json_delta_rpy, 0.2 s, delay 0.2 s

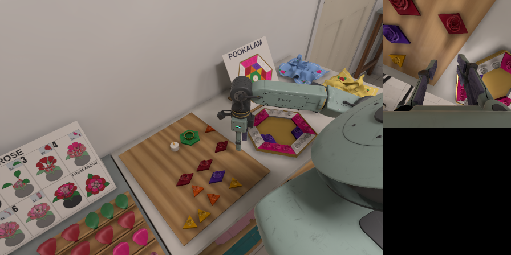R 579 -45 82, 0 -1 -100, 71 -70 0, 45. Base. Camera 66 314 761, 69 -23 -68, -41 -90 -12

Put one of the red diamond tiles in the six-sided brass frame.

{"arm": {"position": {"x": 4.0, "y": 45.5, "z": 0.5}, "rotation": {"roll": -0.3, "pitch": 0.1, "yaw": -3.3}}}
